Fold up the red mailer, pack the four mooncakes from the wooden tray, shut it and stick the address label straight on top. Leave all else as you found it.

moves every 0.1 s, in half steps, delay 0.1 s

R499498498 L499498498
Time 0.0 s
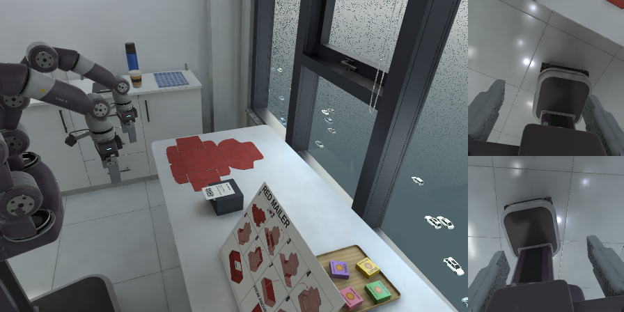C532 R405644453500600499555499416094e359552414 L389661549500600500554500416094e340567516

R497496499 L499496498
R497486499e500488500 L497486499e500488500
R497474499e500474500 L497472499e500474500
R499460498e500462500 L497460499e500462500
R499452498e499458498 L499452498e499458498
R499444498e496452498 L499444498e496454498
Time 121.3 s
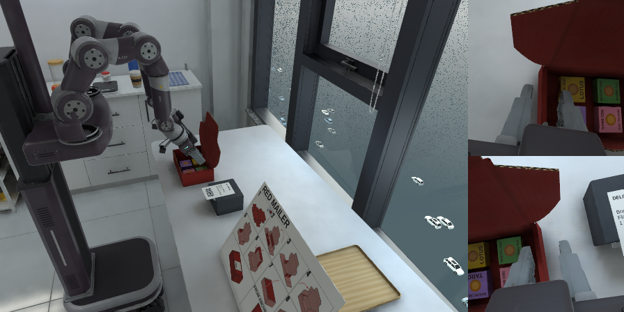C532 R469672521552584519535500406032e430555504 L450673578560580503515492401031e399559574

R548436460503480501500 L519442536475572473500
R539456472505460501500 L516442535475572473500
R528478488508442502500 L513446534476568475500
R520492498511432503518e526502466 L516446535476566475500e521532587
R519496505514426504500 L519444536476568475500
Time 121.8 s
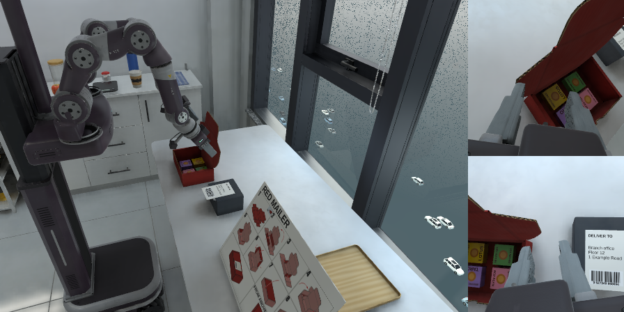C532 R480659514542583536559505419032e434544487 L455659587562561450453477415049e397560601

R520498507516422504500 L519444533475570473500
R521500508518416503500 L528446523476568475500
R522500510518412503500 L535454505480560477500
R522500510517408506500 L542472477487536487500
R517500509515418505500 L542488457494512494500
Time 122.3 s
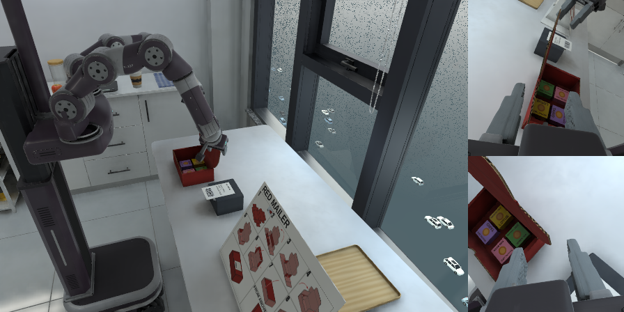C532 R485658517502576564597515479050e448554476 L463645594530537412410480461049e405578612

R506500503509450504500 L526494466
L506496487499500498500
R495498503502496499500
hold
hold
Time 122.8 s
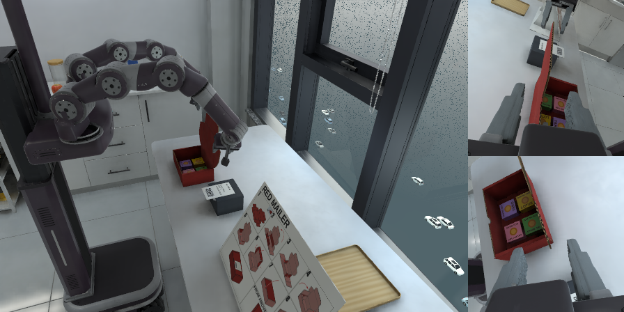C532 R488659517474572565597519518050e454567476 L469644588526534409408481467049e409583609

hold
R498502504 L500500493
R483522522499502503500 L509508467
R470544543499502505500 L516518440498502501500
R470554552 L518524429
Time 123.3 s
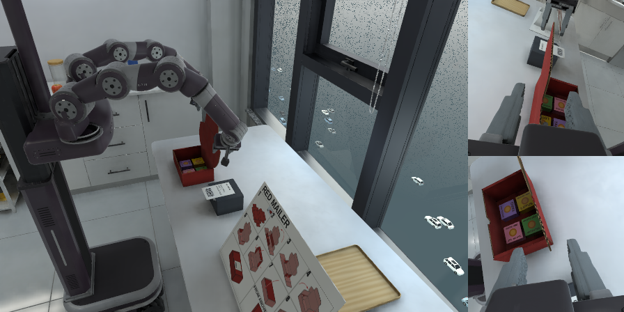C532 R487661519473571565596519518050e454568478 L470645586526534409408481467049e410583608

R477552548 L515522435
R487532529 L507512461
R493510509499502498460 L501502486502498499460
R497496499499502498460 L496498498502498499460
R497496499500500500461 L496498500500500500471
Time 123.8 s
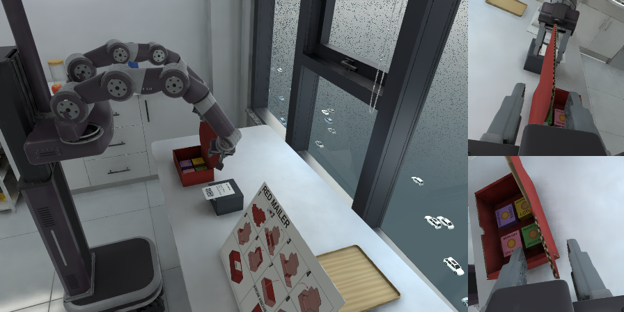C532 R482671529473572564596521517045e455575484 L473649574525533409407480467035e414584602

hold
hold
hold
L497498499503500494500
L488498495513500462500
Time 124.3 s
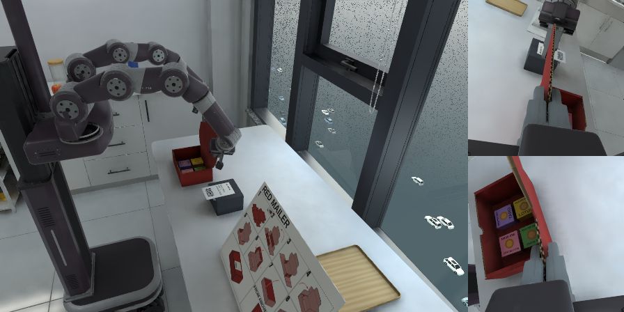C532 R482671529472572564596521518007e455574484 L473650574525533409408480467006e414584602

L480498493524500430500
L473502490530500413500
L475506489532500409500
L479512492534500408500
L482516492534500408500
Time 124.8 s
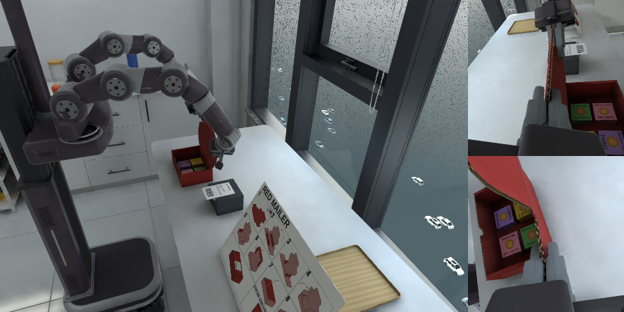C532 R482671528472572564596521518007e455575484 L469650572545530416414541469006e409575601

L483520494532500409500
L485522495532500409500
L491524496532500409500
L494526497531500407500
L497526499531500407500
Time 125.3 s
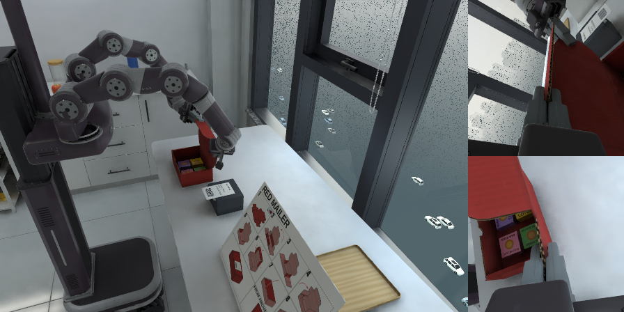C532 R482671528472572564596521518007e455575484 L465654571562509422474596491006e406586602

L503526501531498407500
L505524501531498407500
L505522501530500413500
L503514501519500442500
L497504499504500484500
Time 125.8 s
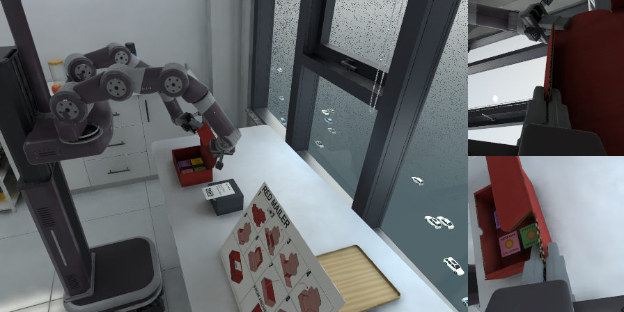C532 R482671528472572564596521518007e455575484 L466661571558482421552583519006e404611600

L495494499487500533500
L491486496474500571526
L491478496468500588500
L492474498469500590500
L487472510471502584500
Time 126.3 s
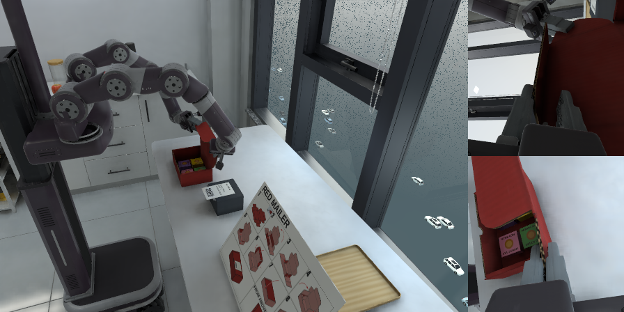C532 R482671528472572564596521518007e455575484 L465658571564494423516598506032e405596601

L477472525472502575500
L458474555480502556500
L445476576487500540508
L459482573489494553500
L482488552490486573500
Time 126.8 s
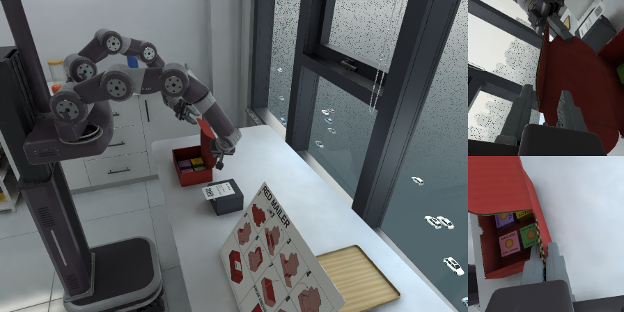C532 R482671528472571564596521518007e455575484 L457653581563513423467593488036e399582609

L496492537491480587500
L503494533492478593510
L505494532491478596500
L505494532492478593500
L506496534492478593500
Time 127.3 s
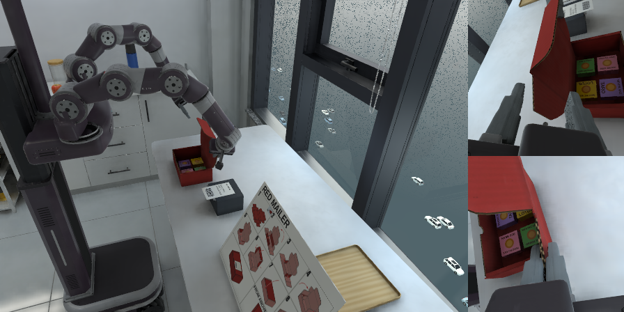C532 R482671529472571564596521518007e455575484 L455651592552550430416545470050e398564609

L508502530493478590500
L518526515496482572500
L525546499498488548500
L520538495499494526500
hold
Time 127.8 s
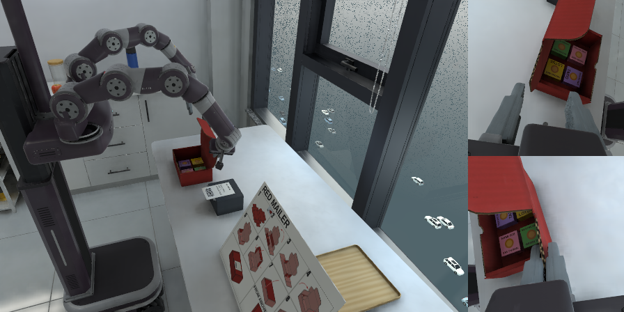C532 R482671529472571564596521518007e455575484 L459656597521570432413482454050e406567607

hold
hold
L499498498
L501502495
L513524474499502503500
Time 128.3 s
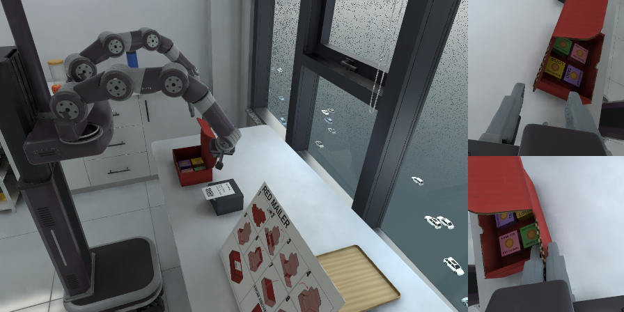C532 R482671529472571564596521518007e455575484 L460658597519571433414479453050e407570607

L523548452497504506500
L521560441499504505500
L514552445
L506532466
L499510487500500500460
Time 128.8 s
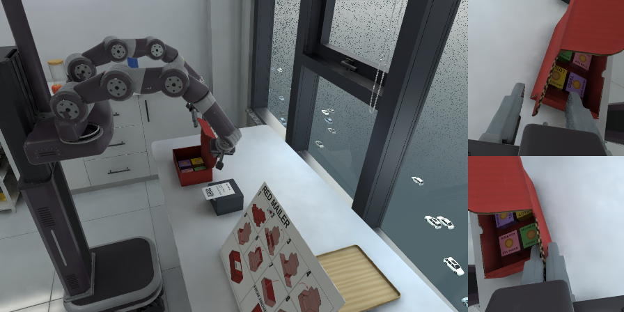C532 R482671529472571564596521518007e455575484 L465669586515571431414475456050e413579602

L497500499500500500460
L497498499500500500467
hold
hold
hold
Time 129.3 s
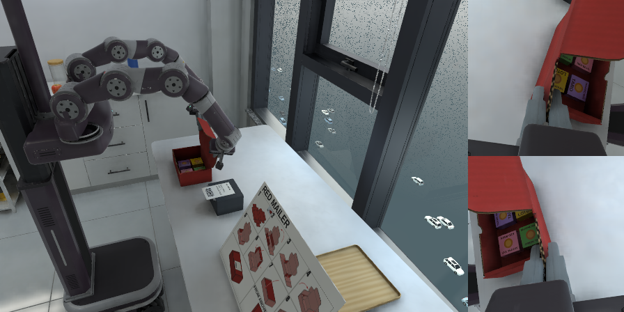C532 R482671528472572564596521518007e455575484 L465671585515571431414475456007e413580601

R496498500501506497500 L496498498501494497500
R485494497499532491500 L490496492507470489500
R470492492497560483500 L479494484515444482500
R462494490497574479500 L470494481517430481500
R460496491498574478500e437458516 L469496479515426482500e479462480
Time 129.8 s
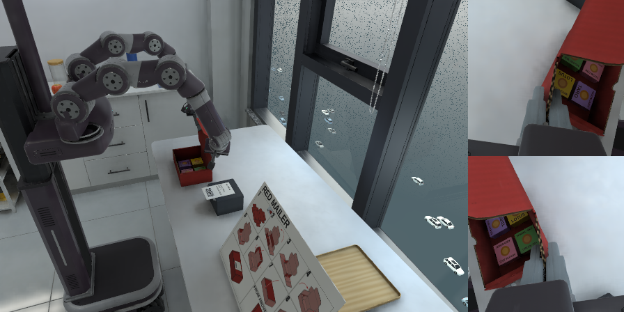C532 R479670528497573568599513489007e449563483 L463670583538573444427487433007e407566598

R465500500499576482500 L474500480512424486500
R471504506499578487500 L480502482511422491500
R475504508501580490500 L487502482508420493500
R476504507501578490500 L487504482505422492500
R474506506508570482500 L483506480505432481500
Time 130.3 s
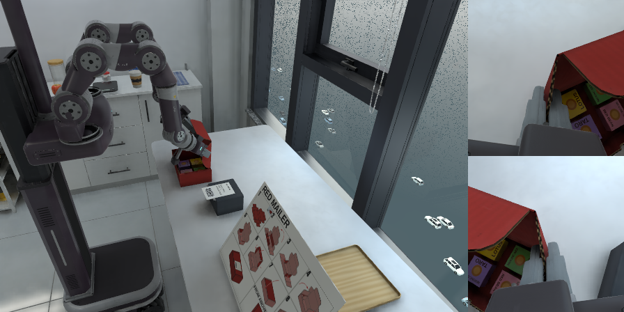C532 R473670528547570554574502433007e436560493 L458670579569571484480498402007e405561584

R470512504513554471500 L478510483508446470500
R467518496517534458500 L471518487513466455500
R467524491517516446500 L468522489517484446500
R466528490518506440500 L466526490519496442500
R466528490518502443500 L469526490518498443500
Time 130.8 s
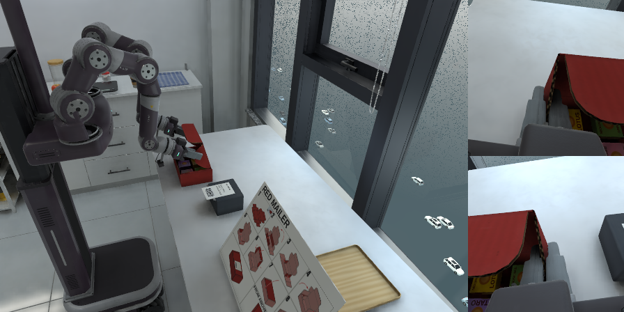C532 R466673528582545535541497409007e424578512 L452673575587545520521503402007e408579564

R474518492512500461500 L474518492512500461500
Re481542495 Le440534493
hold
hold
hold
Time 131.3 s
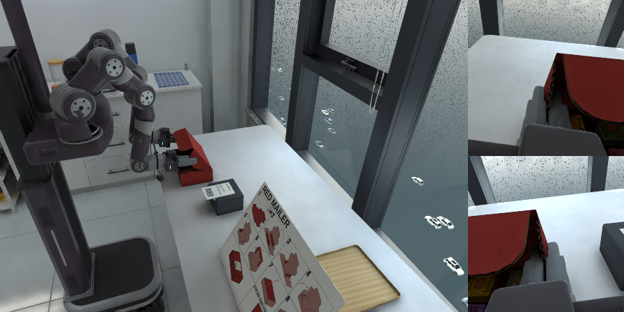C532 R461676526591517538539494408007e417599515 L448676574596517523523506403007e400598560

R500500500500500500500
hold
hold
hold
R500498500500500500519
hold
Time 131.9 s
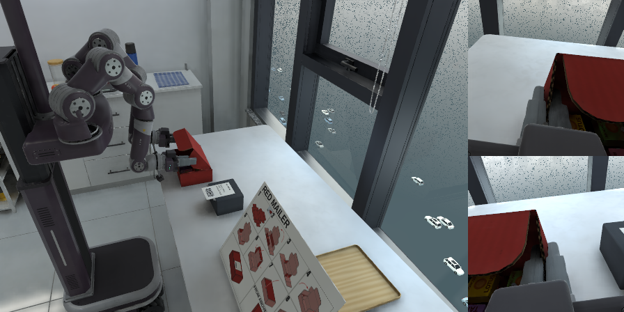C532 R461677526591518538539494408007e417599515 L448676574596518523523506403007e400598560

R500498500
hold
R497498499
R474496487499500498500
R444490472497498499500
R435490460488482495500
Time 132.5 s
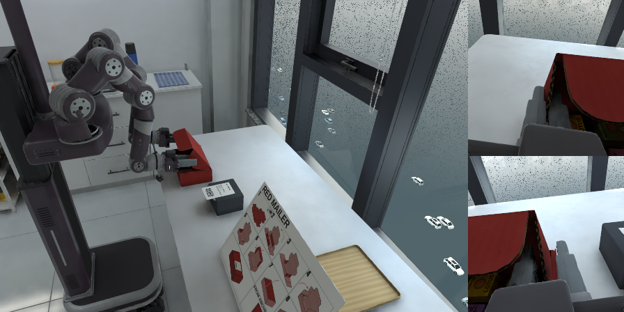C532 R460676525591518538539494408026e416599515 L448676574596518523523506403007e400598560

R444494456474464492500
R464496454472456491500
R490490459475456494500
R510482462479458496500
R516480465481458495500
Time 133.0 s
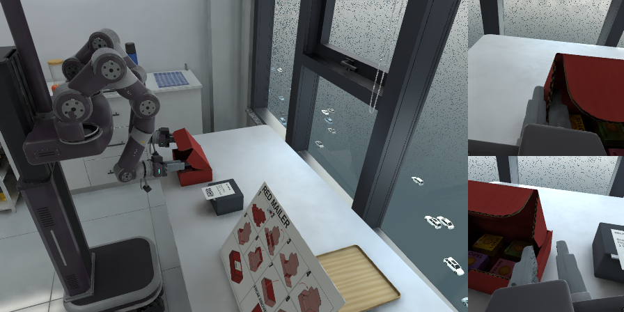C532 R449675515579523557561477424026e429598492 L447676574596518523523506403007e400598560

R518476471479450500514
R520472483479434515500
R522466490477422528540
R522464494475418533532
R523464500474418534500
